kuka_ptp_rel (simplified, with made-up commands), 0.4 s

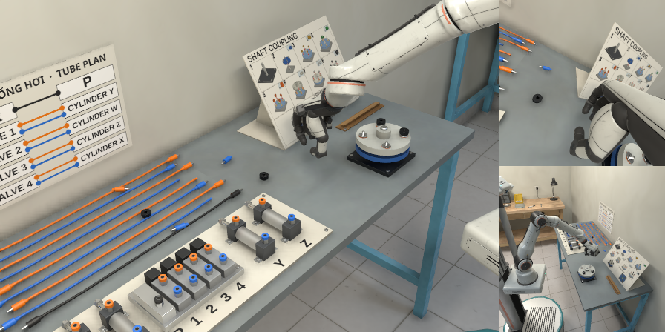R joints -33 24 106 -59 35 71, 627 290 69, 0 -1 -100, 99 -12 0, 21, tips 24 37 155, 24 96 156, 9 62 106, -14 57 94, -30 56 84. Torso joints 516. Base. Camera -411 1035 880, 73 -39 -56, -50 -87 -4

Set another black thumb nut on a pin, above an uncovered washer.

PTP_REL {A1 -2.98, A2 10.28, A3 -12.48, A4 6.34, A5 -2.59, A6 -10.81}
GRIP(20.7)
